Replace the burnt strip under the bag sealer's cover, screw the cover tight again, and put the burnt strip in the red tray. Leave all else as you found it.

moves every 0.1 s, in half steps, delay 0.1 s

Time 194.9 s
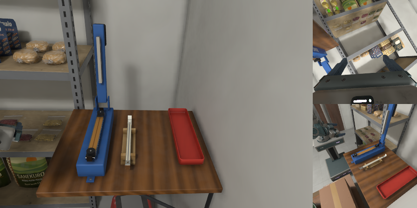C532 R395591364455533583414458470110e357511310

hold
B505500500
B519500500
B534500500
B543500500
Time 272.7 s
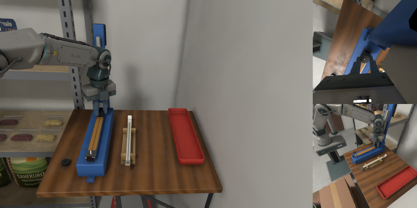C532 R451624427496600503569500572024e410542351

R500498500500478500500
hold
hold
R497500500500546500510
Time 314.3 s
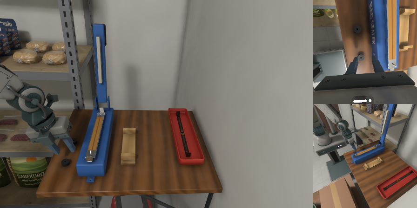C532 R432629379523596518597476505041e376511323

R500506500496500505497
R498518497489500516500
R495530496483500523500
R495534496479500526500
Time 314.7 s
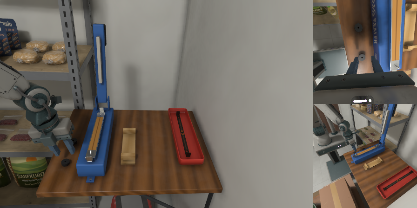C532 R432633378513599511599486507038e382514324

R495532496481500524500
R496530498488500517500
R499528498493500508500
R499524498497500502500
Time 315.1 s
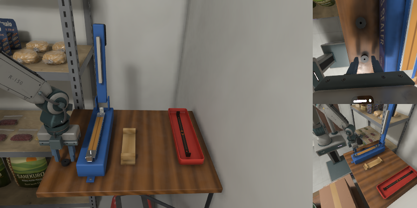C532 R431640378500600500600500508038e392519328

R500518500
R500508500
hold
R500498500500500500482
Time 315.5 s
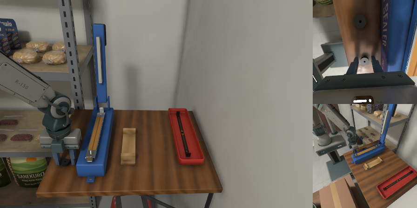C532 R431642378500600500600500508038e394520329

hold
R500500500
hold
hold
R500500500500500500492
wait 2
R500486500500498500500
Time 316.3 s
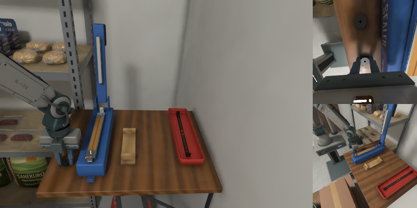C532 R431642378500600500600500508026e394520329

R500468500500496500500
R499450498500484500500
R499440498500472500500
R502436499500466500500
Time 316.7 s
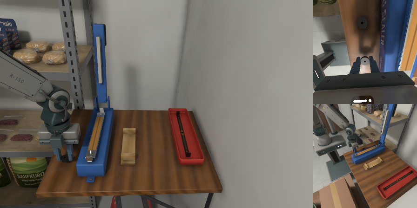C532 R431634378500600500599500516026e388517325

R504438499500464500500
R512446499500464500500
R520456497500466500500
R534468495501466502500
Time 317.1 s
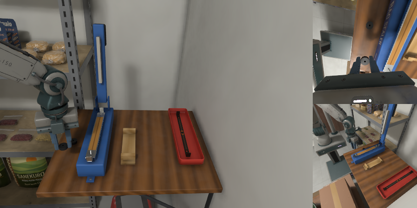C532 R433621378500600500591500542026e384514321

R545478493501466502500
R556490491500464500500
R560498490500464500500
R562502489500468500500
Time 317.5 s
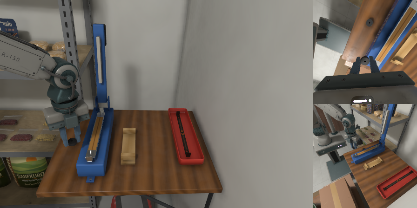C532 R443617376500600500576500565026e391517319

R557504489500472500500
R538508494499480498500
R520512497500488497500
hold
